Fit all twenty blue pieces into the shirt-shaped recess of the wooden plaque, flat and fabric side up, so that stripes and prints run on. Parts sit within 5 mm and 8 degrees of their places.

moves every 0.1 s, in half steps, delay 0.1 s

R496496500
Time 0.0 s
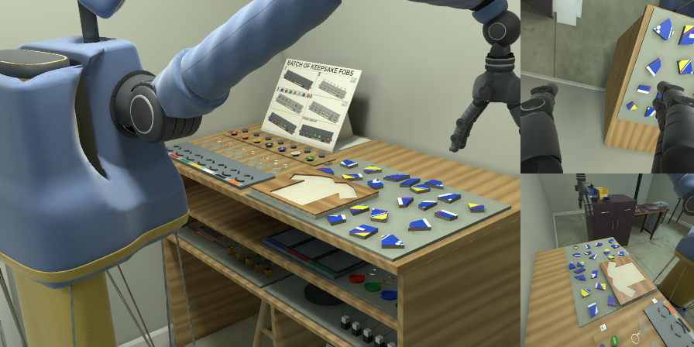C520 R627619599500600500429500570152t500408677i515590678m485590678e537510536

B497502505
B490506518
B480511535
R492492502 B470516550
B464520560
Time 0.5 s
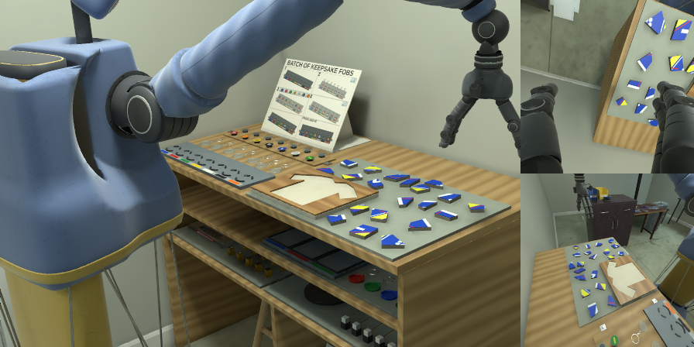C520 R621619619500600501423499563152t500408677i515590678m485590678e537510547

B461521566
B460521567
B463520562
B470517552
B479512537
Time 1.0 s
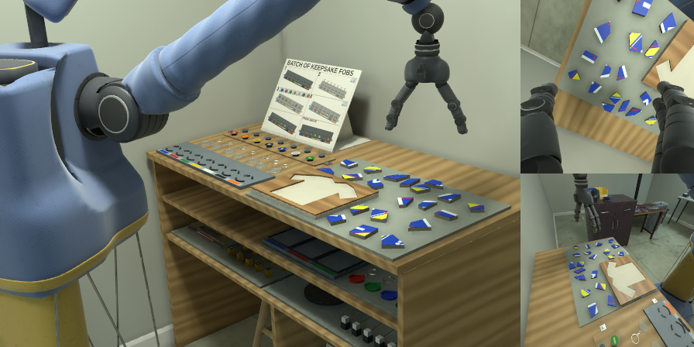C520 R597618663500600500410500544152t500408677i515590678m485590678e533510576

B489507519
hold
hold
hold
hold
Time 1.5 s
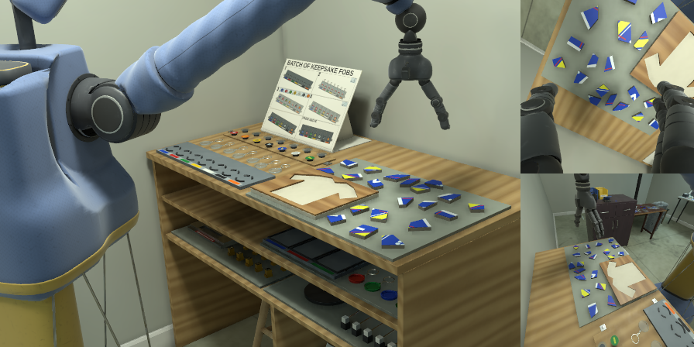C520 R594619670500600500409500541152t500408677i515590678m485590678e531511580

hold
R495496498
hold
hold
hold
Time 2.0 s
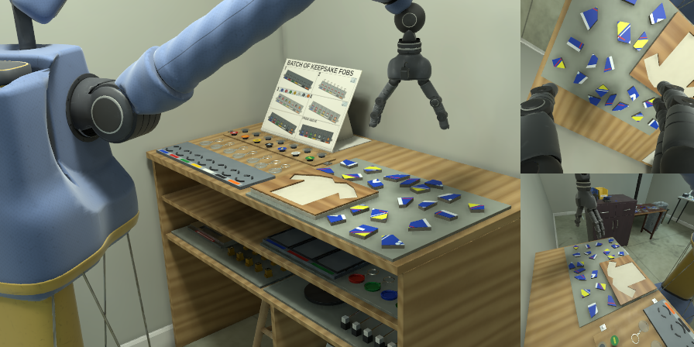C520 R593619669500600500409500541152t500408677i515590678m485590678e531511580

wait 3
R497496499
Rt500501500i500499500m500499500
R496502502t500510500i500490500m500490500
R494510505500498500500t500512500i500488500m500488500e504498516
R489518519500492500500t500511499i500489499m500489499e504494527
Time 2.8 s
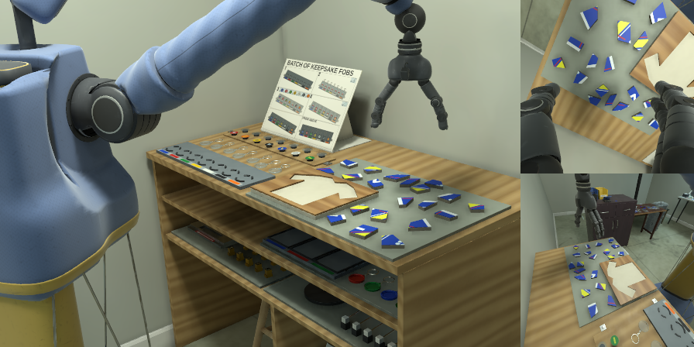C520 R593620670500600500409500541141t500417677i515581679m485581679e531510581

R483518538500486500500t500508499i500490499m500490499
R477522552500482500500t500507500i500489500m500489500
R474524560500478500500t500506500i500488500m500488500
R472526565502476499500t500506500i500488500m500488500
R471528568503476501500t500507500i500488500m500488500
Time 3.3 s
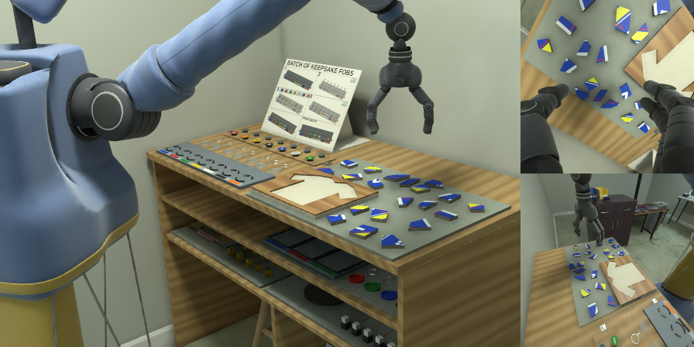C520 R588627684500600499403500524112t500429677i515564678m485564678e533509593

R472532565503476501500t500508500i500488500m500488500
R474532564503478501500t500509500i500488500m500488500
R473534567503478501500t500509500i500488497m500488497
R473534567503476501500t500509500i500488491m500488491
R473536567503476501500t500509500i500487485m500487485
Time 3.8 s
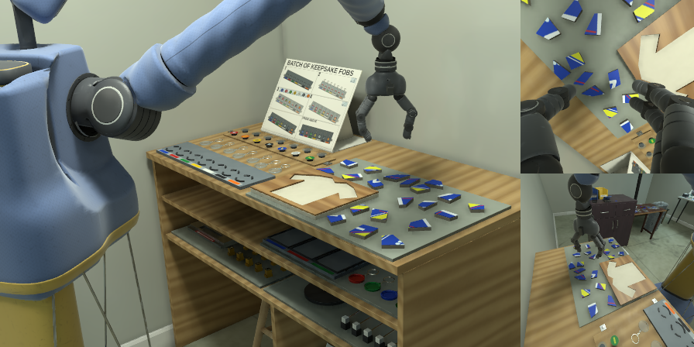C520 R582636700499600499400499505084t500440677i515546676m485546676e535510606

R472536565503476501500t500509500i500489486m500489486
R472536565503476501500t500511494i500496492m500496492
R472534565503476501500t500512489i500498496m500498496
R473532567503476501500t500512486
R473532567503476501500t500510491
